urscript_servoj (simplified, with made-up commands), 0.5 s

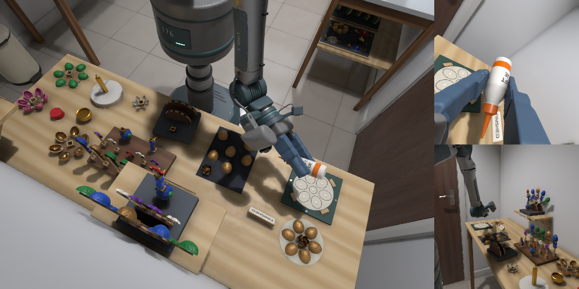R joints -50 58 103 -15 -60 150, 484 616 151, 45 87 -21, 79 -27 55, 34. Torso joints 244. Base. Camera 772 521 699, -40 -20 -89, -49 87 3
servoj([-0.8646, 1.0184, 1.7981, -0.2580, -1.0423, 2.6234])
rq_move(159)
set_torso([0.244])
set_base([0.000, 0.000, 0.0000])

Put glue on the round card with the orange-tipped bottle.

servoj([-0.6160, 0.8225, 1.9642, -0.7153, -0.9213, 2.1939])
rq_move(176)
